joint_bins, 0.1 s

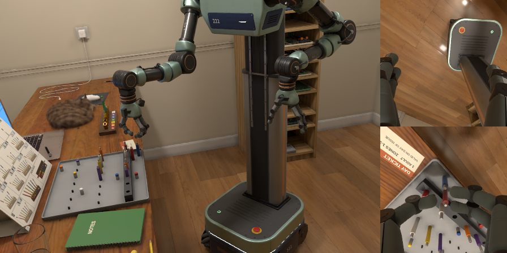R joints 26 -9 72 -8 -98 -103, 550 -169 844, 0 0 -100, -26 96 0, 16, tips 0 -17 130, 12 16 130, -12 16 131. L joints -57 14 141 8 -83 101, 131 260 840, 0 0 -100, 0 -100 0, 126, tips 0 75 145, 12 -74 147, -12 -74 147. Torso joints 788. Base. Camera 1278 930 1429, -63 -67 -40, -70 71 -9

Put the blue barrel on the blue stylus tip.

128 128 125 128 132 128 33 128 128 128 128 128 128 128 128 128 128 128 128 128 128 128 255 128 128 128 128 128 128 128 128 128 128 128 128 128
